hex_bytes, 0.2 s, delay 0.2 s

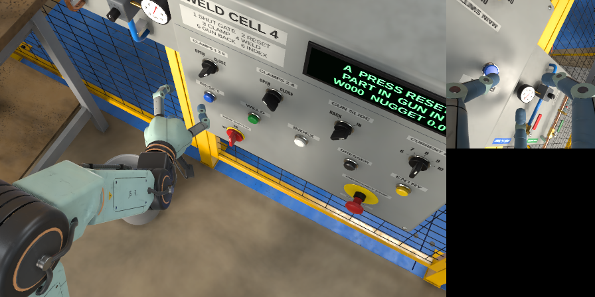R -133 862 494, 14 43 89, -99 0 16, 71, tips 0 -44 146, 38 22 147, -38 22 147. Camera 1941, -4 91 42, 100 5 0

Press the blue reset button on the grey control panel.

7D97DA8618047EB7F97F6800800800800800800800800800
